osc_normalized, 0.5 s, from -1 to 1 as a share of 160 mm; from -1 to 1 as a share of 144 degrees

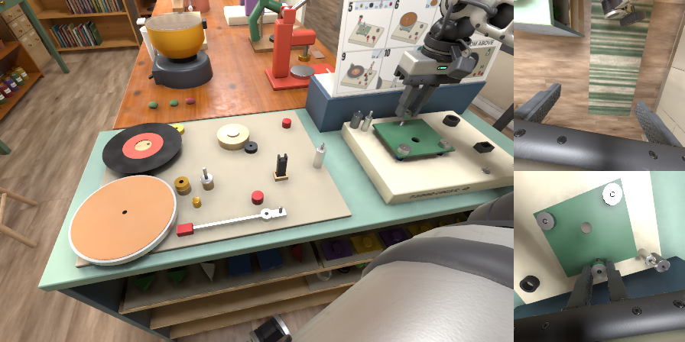R 312 -569 98, 0 0 -100, 48 88 0, 21. L 291 350 210, 0 0 -100, -87 50 0, 110. Base. Head -32 48. Camera 107 -42 396, 57 -35 -74, -53 -85 0

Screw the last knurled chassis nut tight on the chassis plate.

[-0.014, 0.009, -0.095, 0.000, 0.000, 0.000, 1.00, 0.000, 0.000, 0.000, 0.000, 0.000, 0.000, -1.00, 0.000, 0.000, 0.000, 0.000, 0.000]
